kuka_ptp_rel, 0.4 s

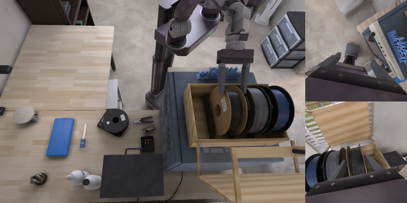R joints 24 7 86 -30 37 37, 508 -471 1576, 59 -59 -56, -71 -71 0, 71. L joints -40 25 40 0 115 40, 341 -50 1541, 0 0 -100, 0 -100 0, 110. Torso joints 955. Camera 490 -910 2093, -28 34 -90, 72 69 4

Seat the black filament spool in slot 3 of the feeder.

R: PTP_REL {A1 -4.60, A2 -9.57, A3 2.13, A4 -0.41, A5 8.75, A6 0.39}
L: PTP_REL {A1 -0.03, A2 0.10, A3 -0.15, A4 -0.01, A5 0.06, A6 0.02}
